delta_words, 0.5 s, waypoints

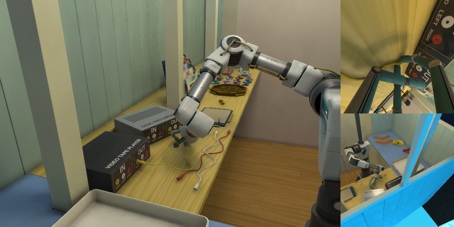R 30 548 1092, -23 59 77, -17 -81 57, 38, tips 0 52 156, 11 6 201, -10 6 200. Camera 553, -1 36 93, 100 3 0

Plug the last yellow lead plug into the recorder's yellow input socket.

R down 1 tipaway 0 close 17t500500501i482491493m517491493
